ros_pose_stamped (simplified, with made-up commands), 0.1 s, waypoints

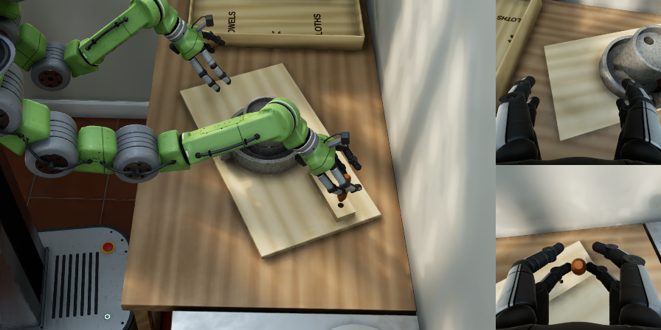R 798 -205 141, 69 -15 -71, -22 -98 0, 42, tips 18 -29 147, 18 29 147, -18 19 147, -18 -18 147. L 532 197 147, 65 -1 -76, 0 -100 1, 126, tips 18 74 147, 18 -74 147, -18 -73 147, -18 73 147. Base. Camera 420 -1074 1333, 10 61 -78, 99 -12 3
right_pose: {position: {x: 0.7978, y: -0.2050, z: 0.1408}, orientation: {x: 0.918, y: -0.102, z: 0.380, w: 0.040}}
right_gripper: {position: 0.0420}
right_thumb: {thumb_x: 0.0184, thumb_y: -0.0289, thumb_z: 0.1469}
right_index: {index_x: 0.0184, index_y: 0.0291, index_z: 0.1468}
right_middle: {middle_x: -0.0184, middle_y: 0.0190, middle_z: 0.1470}
right_ring: {ring_x: -0.0184, ring_y: -0.0183, ring_z: 0.1469}
left_pose: {position: {x: 0.5320, y: 0.1974, z: 0.1472}, orientation: {x: 0.938, y: 0.002, z: 0.347, w: 0.004}}
left_gripper: {position: 0.1261}
left_thumb: {thumb_x: 0.0185, thumb_y: 0.0740, thumb_z: 0.1468}
left_index: {index_x: 0.0184, index_y: -0.0738, index_z: 0.1466}
left_middle: {middle_x: -0.0184, middle_y: -0.0733, middle_z: 0.1469}
left_ring: {ring_x: -0.0184, ring_y: 0.0733, ring_z: 0.1470}
base: {forward: 0.0000, left: 0.0000, turn_left: 0.000}

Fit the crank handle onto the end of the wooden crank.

right_pose: {position: {x: 0.6873, y: -0.1209, z: 0.1908}, orientation: {x: 0.923, y: 0.006, z: 0.385, w: -0.002}}
right_gripper: {position: 0.0421}
right_thumb: {thumb_x: 0.0184, thumb_y: -0.0290, thumb_z: 0.1469}
right_index: {index_x: 0.0184, index_y: 0.0292, index_z: 0.1467}
right_middle: {middle_x: -0.0184, middle_y: 0.0102, middle_z: 0.1441}
right_ring: {ring_x: -0.0184, ring_y: -0.0098, ring_z: 0.1440}
left_pose: {position: {x: 0.5323, y: 0.1974, z: 0.1478}, orientation: {x: 0.938, y: -0.001, z: 0.348, w: 0.004}}
left_gripper: {position: 0.1253}
left_thumb: {thumb_x: 0.0185, thumb_y: 0.0722, thumb_z: 0.1472}
left_index: {index_x: 0.0184, index_y: -0.0740, index_z: 0.1465}
left_middle: {middle_x: -0.0184, middle_y: -0.0736, middle_z: 0.1468}
left_ring: {ring_x: -0.0184, ring_y: 0.0731, ring_z: 0.1471}
base: {forward: -0.0003, left: 0.0004, turn_left: 0.000}
